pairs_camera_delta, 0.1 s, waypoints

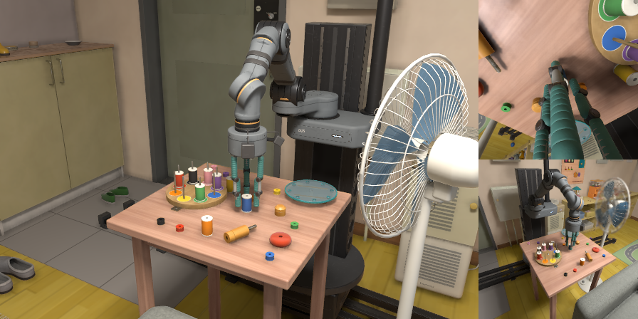R 21 107 1151, 0 93 36, -87 -17 46, 41. Base. Camera 550, 0 -93 -36

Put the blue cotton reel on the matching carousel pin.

position x=+0 y=+6 z=+2 rotation rx=-0.4 ry=+0.3 rz=+0.6 | base forward=+0 left=+0 turn_left=+0.0
